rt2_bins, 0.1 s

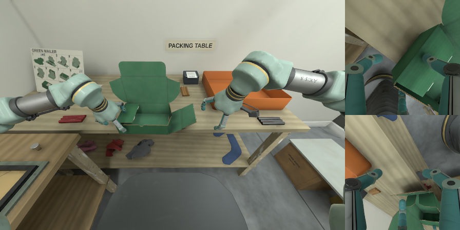R 472 -185 126, 36 6 -93, -41 90 -10, 96, tips 0 -56 147, 49 28 146, -48 28 147. L 496 261 67, 39 0 -92, 87 -33 37, 96, tips 0 56 147, 48 -28 147, -49 -29 146. Base. Head 0 42. Camera 107 0 458, 74 0 -67, 0 -100 0

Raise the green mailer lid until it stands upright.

0 126 132 116 128 128 128 81 128 128 128 128 128 128 128 128 128 128 128 128 128 128 128 84 128 128 128 128 128 128 128 128 128 128 128 128 128 128
